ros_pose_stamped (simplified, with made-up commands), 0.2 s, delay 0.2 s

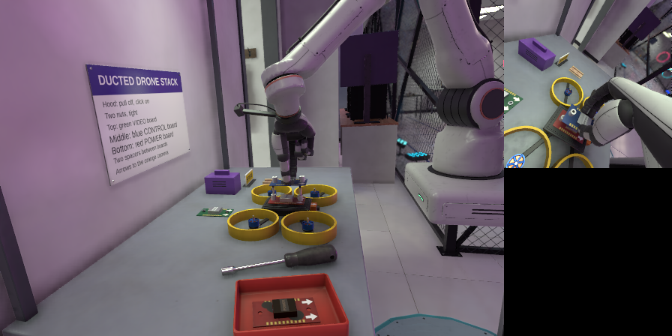R 526 72 978, -1 -3 -100, 3 -100 3, 26, tips 21 43 177, 33 91 178, 9 91 178, -14 61 80, -31 59 72. Base. Camera 383 887 1215, 28 -93 -25, -96 -27 -8
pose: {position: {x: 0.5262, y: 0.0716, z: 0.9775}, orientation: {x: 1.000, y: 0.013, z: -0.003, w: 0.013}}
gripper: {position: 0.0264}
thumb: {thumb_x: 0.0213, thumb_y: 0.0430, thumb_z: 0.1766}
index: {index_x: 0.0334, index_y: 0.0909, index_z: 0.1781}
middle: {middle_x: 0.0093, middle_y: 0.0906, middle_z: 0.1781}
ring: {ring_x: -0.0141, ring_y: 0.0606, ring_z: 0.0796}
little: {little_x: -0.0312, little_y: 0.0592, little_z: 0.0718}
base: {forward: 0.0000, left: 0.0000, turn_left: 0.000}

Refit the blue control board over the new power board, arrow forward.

pose: {position: {x: 0.5336, y: 0.0713, z: 0.9719}, orientation: {x: 1.000, y: 0.013, z: 0.001, w: 0.016}}
gripper: {position: 0.0117}
thumb: {thumb_x: 0.0225, thumb_y: 0.0562, thumb_z: 0.1734}
index: {index_x: 0.0332, index_y: 0.0859, index_z: 0.1760}
middle: {middle_x: 0.0087, middle_y: 0.0843, middle_z: 0.1753}
ring: {ring_x: -0.0147, ring_y: 0.0603, ring_z: 0.0793}
little: {little_x: -0.0307, little_y: 0.0592, little_z: 0.0717}
base: {forward: 0.0001, left: -0.0002, turn_left: 0.000}
